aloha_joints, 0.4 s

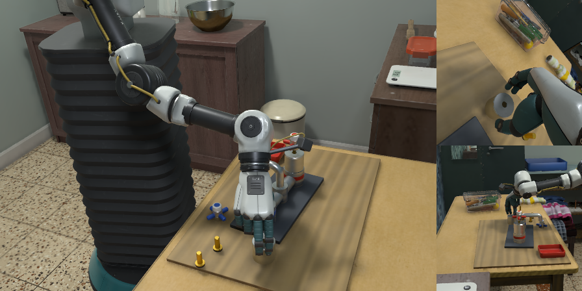R joints 25 25 53 -15 -71 81, 460 -565 63, 0 0 -100, 7 -100 0, 58, tips 15 10 124, 24 83 125, 6 83 125, -10 41 59, -22 40 54. Torso joints 410. Base. Camera 512 -1253 682, -16 85 -50, 99 15 -7
[0.433, 0.437, 0.921, -0.253, -1.236, 1.408, 0.60, 0.015, 0.010, 0.124, 0.024, 0.083, 0.125, 0.006, 0.083, 0.125, -0.010, 0.041, 0.059, -0.022, 0.040, 0.054, 0.410, 0.000, 0.000, 0.000]

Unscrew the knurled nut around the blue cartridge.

[0.466, 0.439, 1.103, -0.259, -1.548, 1.492, 0.61, 0.015, 0.009, 0.124, 0.023, 0.083, 0.125, 0.006, 0.084, 0.125, -0.010, 0.041, 0.064, -0.022, 0.040, 0.058, 0.410, 0.000, 0.000, 0.000]
